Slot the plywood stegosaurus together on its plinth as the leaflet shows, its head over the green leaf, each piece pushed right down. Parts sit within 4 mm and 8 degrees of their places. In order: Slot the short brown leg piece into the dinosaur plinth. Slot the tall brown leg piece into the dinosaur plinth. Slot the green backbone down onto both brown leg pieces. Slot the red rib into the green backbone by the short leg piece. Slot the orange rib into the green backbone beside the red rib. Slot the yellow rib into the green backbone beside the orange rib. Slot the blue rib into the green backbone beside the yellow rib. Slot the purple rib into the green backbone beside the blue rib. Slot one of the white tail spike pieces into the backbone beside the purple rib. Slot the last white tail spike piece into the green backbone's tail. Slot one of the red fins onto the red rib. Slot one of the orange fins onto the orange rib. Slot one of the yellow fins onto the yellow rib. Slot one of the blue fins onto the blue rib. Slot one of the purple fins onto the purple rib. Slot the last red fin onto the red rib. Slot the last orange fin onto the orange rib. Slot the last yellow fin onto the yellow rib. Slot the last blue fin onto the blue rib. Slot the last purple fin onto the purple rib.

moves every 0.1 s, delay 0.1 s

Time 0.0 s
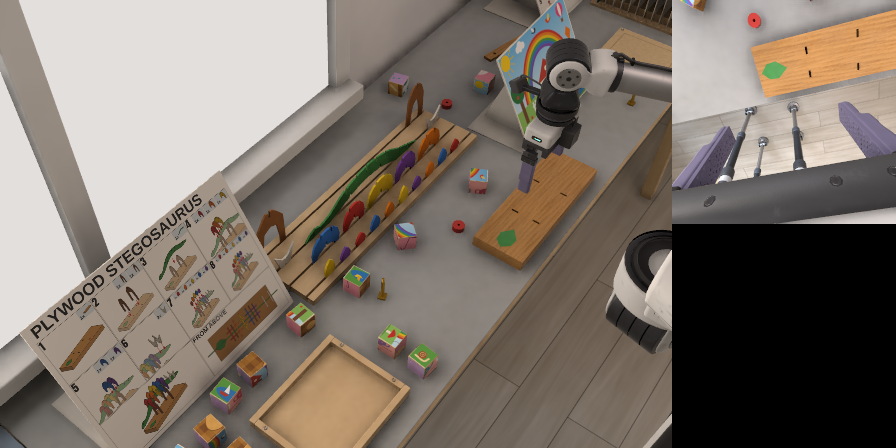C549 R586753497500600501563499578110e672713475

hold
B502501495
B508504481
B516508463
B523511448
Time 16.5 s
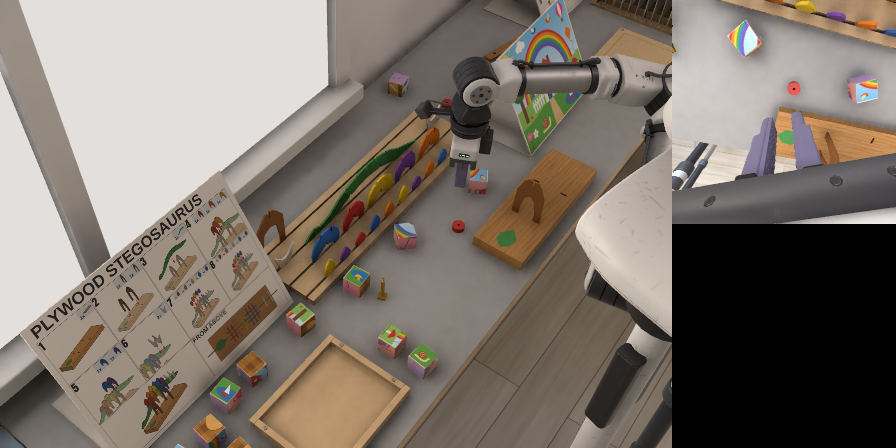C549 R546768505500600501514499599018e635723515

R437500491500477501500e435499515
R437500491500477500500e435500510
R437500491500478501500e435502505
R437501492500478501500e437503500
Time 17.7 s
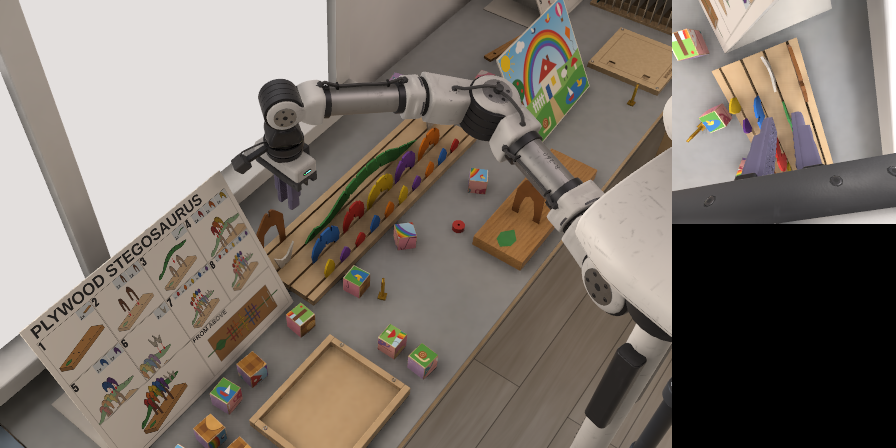C549 R467770493500600500426500567018e556727504

R482505499
hold
R500500502500500501500
hold
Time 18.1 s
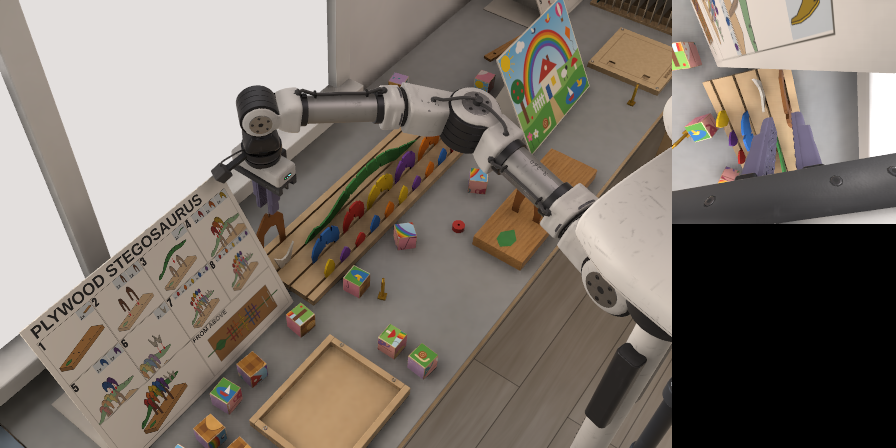C549 R463771493499600500422499563018e552728502

R500500501500500500500
R500502500
R500510501
R499520501
R499524502
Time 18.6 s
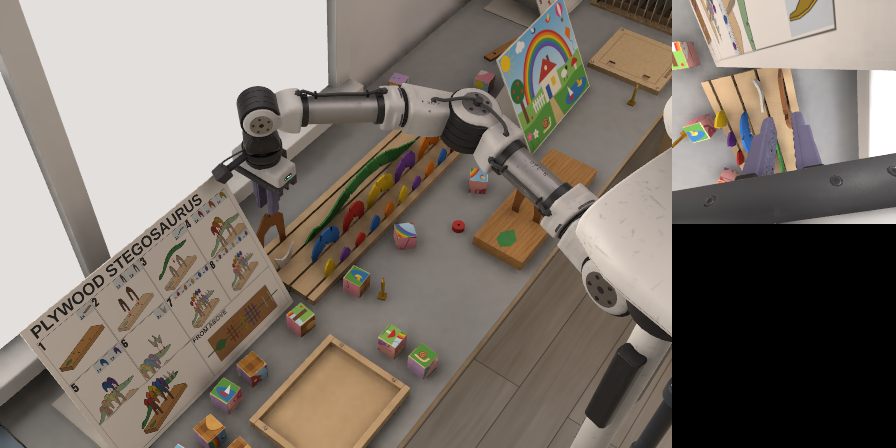C549 R462776494499600500422499563018e552730502

R499522501499500499500
R500516501e501506501
R500510500500500500500
R500504500
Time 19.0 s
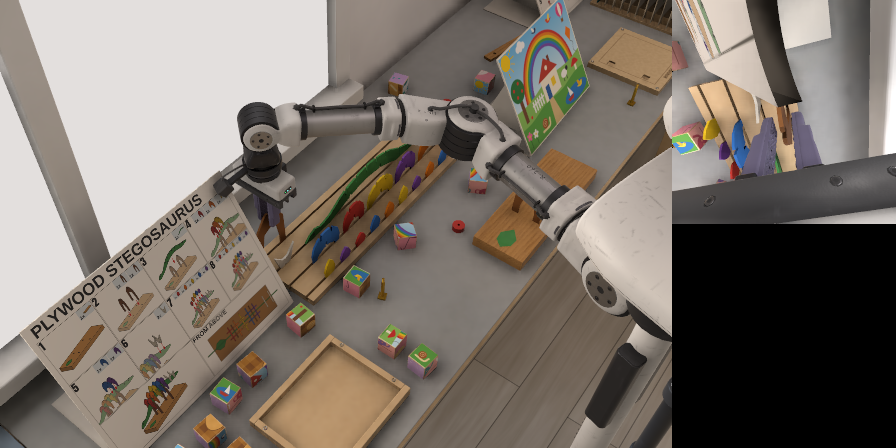C549 R462783494500600500422500563018e552733503

hold
R500500500500500500482
hold
hold
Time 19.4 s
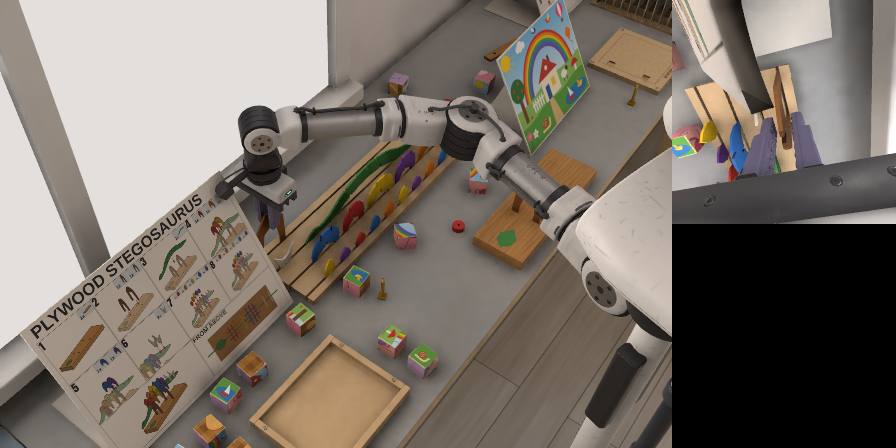C549 R462783494500600500422500563017e552734503

hold
hold
hold
R500489500
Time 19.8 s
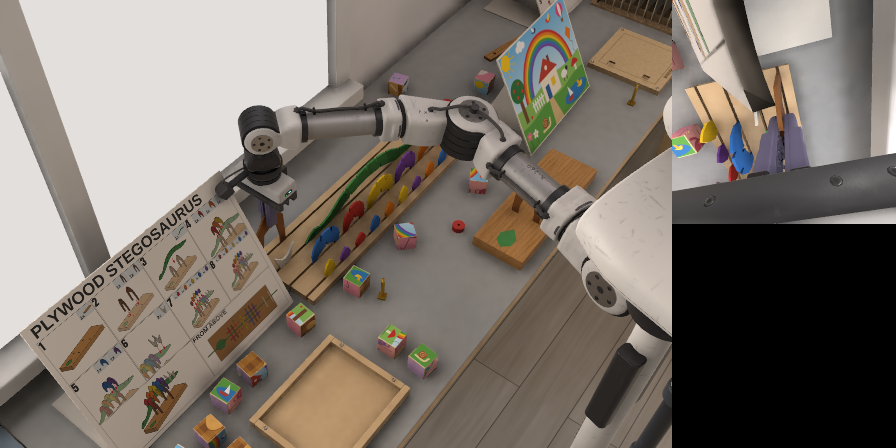C549 R462783494500600500422500563004e552734503

R503478501500501500500
R518469505500506500500
R535466510500511500500e532480518
R546467514500514500500e543479522
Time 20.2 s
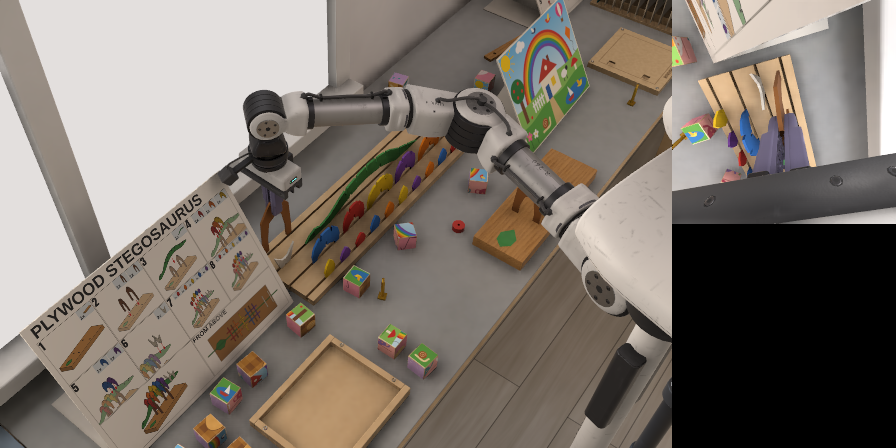C549 R469771496499600500428499569004e559728506

R551471514499516499500e547482521
R553478514499517499500e551488520
R555483515499517499500e553491518
R557491515500517499500e555493515
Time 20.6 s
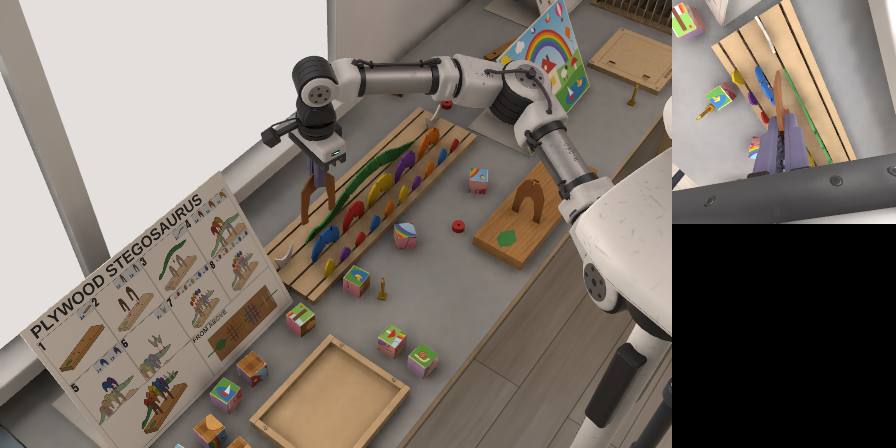C549 R492761502499600500446499584004e580722515

R558497516500518499500e556495512
R558501516499518500500e558498509
R558501516499518500500e559501506
R558502515499518499500e559500501
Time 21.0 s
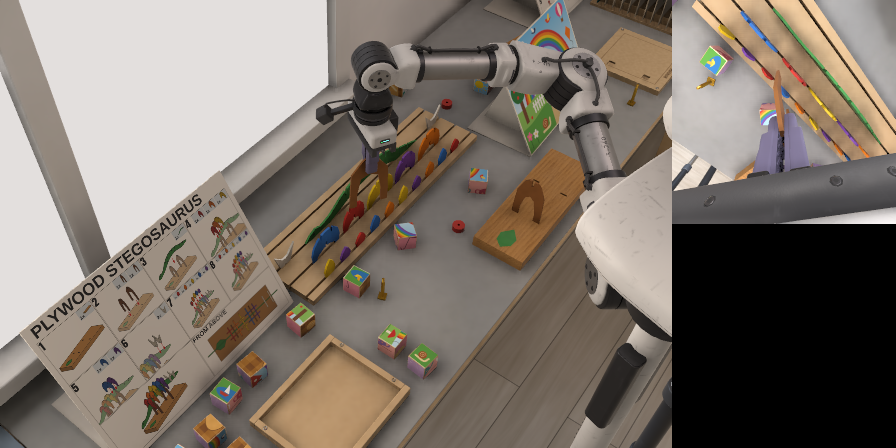C549 R516761509499600500469499595004e605721519

R558502515500518499500
R557502516500518500500
R557502516500518500500e557505490
R557503516499518499500e556502485
